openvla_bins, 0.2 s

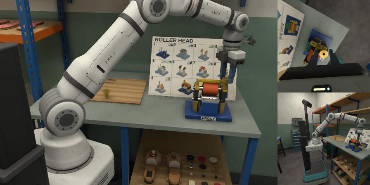R 352 -56 1035, -1 91 41, 38 38 -84, 37. Base. Camera 547, 1 -91 -41

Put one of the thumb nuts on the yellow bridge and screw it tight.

128 128 128 129 52 94 86 128 128 128
